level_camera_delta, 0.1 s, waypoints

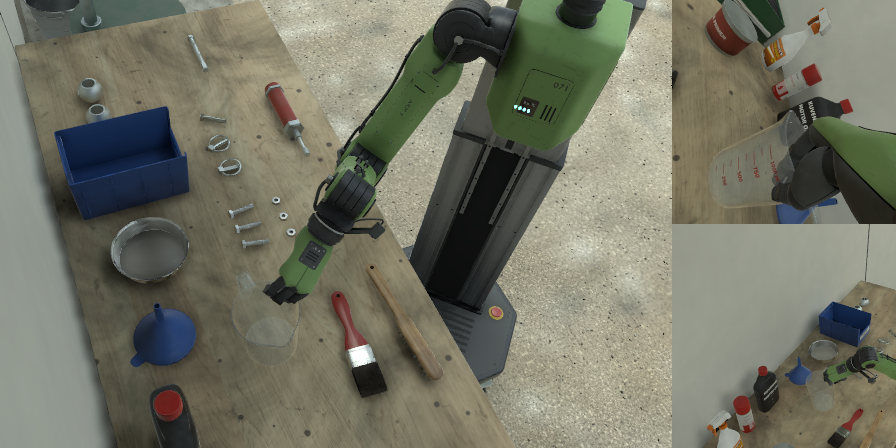R 8 1038 581, -42 91 8, -30 -5 -95, 0, tips 15 40 125, 21 54 126, 4 53 125, -13 56 122. Camera 1173, 8 81 58, 100 -10 0

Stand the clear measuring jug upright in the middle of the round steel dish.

R465459525486519505500t502522490i499488494m500496498r501495498
